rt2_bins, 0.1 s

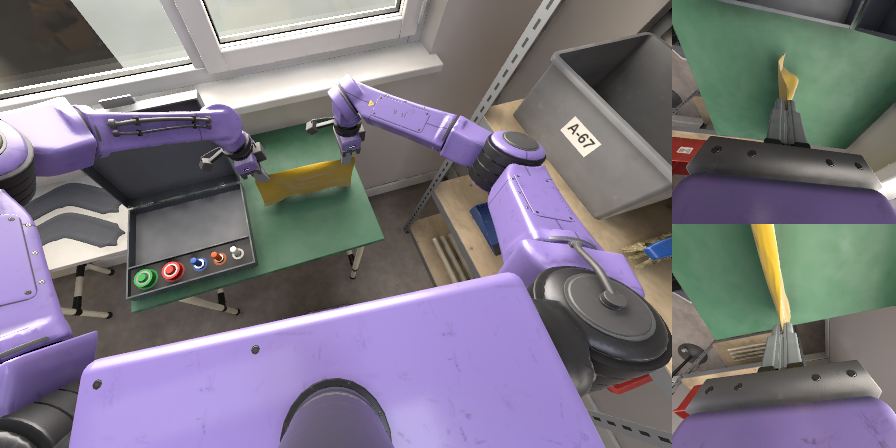R 574 -134 155, 1 0 -100, 100 7 1, 2. L 557 108 157, 2 -17 -98, 100 7 0, 2. Base. Head -11 66. Camera 109 -12 763, 40 -8 -91, -20 -98 0

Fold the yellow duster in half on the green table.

0 128 128 135 128 129 128 254 128 128 135 126 128 128 255 128 128 128 128 128
